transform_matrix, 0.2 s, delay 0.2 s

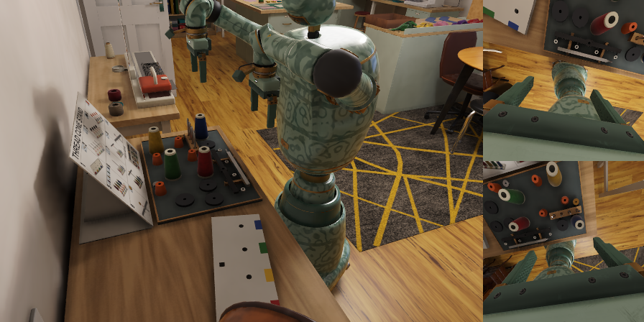R 436 -142 295, 0 0 -100, 0 -100 0, 110. L 318 142 245, 0 0 -100, 0 -100 0, 110. Base. Camera 693 968 666, -30 -79 -54, -94 35 1
right matrix: 1.000 -0.002 -0.001 0.436 -0.002 -1.000 0.001 -0.142 -0.001 -0.001 -1.000 0.295; gripper: 0.110
left matrix: 1.000 0.001 -0.001 0.318 0.001 -1.000 0.000 0.142 -0.001 0.000 -1.000 0.245; gripper: 0.110
base: 0.000 0.000 0.000

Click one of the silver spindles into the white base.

right matrix: 1.000 -0.002 -0.001 0.436 -0.002 -1.000 0.001 -0.141 -0.001 -0.001 -1.000 0.294
left matrix: 1.000 0.001 -0.001 0.319 0.001 -1.000 0.000 0.143 -0.001 0.000 -1.000 0.245
base: 0.005 -0.013 -0.019
